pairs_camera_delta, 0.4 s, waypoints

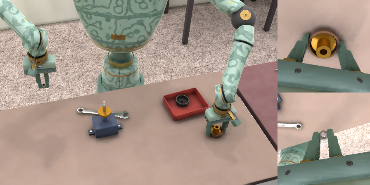R -355 -31 1427, -3 71 70, -98 10 -15, 16. L 312 154 1543, -3 72 69, -96 18 -23, 57. Base. Camera 1192, 3 -72 -70

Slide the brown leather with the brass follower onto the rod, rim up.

R: position x=+0 y=+0 z=+0 grip=-16 | L: position x=+0 y=-8 z=-8 rotation rx=-0.1 ry=+0.0 rz=+0.0 grip=-6 | base forward=+0 left=+0 turn_left=+0.0
